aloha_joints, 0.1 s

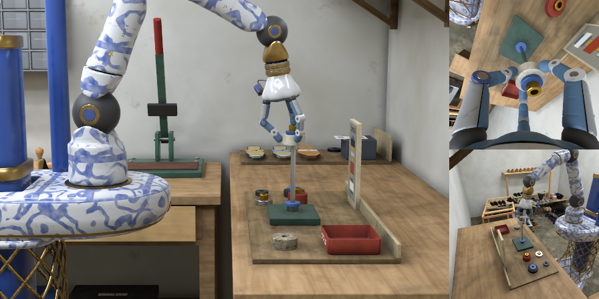R joints 8 14 12 106 -4 51 4, 515 17 219, 16 0 -99, 99 4 16, 47, tips 0 -21 145, 33 17 146, -33 17 146. Torso joints 540. Base. Camera 338 -1628 457, 2 99 -16, 100 -2 0
[0.140, 0.250, 0.209, 1.849, -0.076, 0.889, 0.066, 0.33, 0.000, -0.021, 0.145, 0.033, 0.017, 0.146, -0.033, 0.017, 0.146, 0.540, 0.000, 0.000, 0.000]

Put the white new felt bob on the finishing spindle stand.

[0.156, 0.262, 0.228, 1.869, -0.089, 0.857, 0.076, 0.23, 0.000, -0.018, 0.144, 0.017, 0.013, 0.142, -0.018, 0.014, 0.142, 0.540, 0.000, 0.000, 0.000]
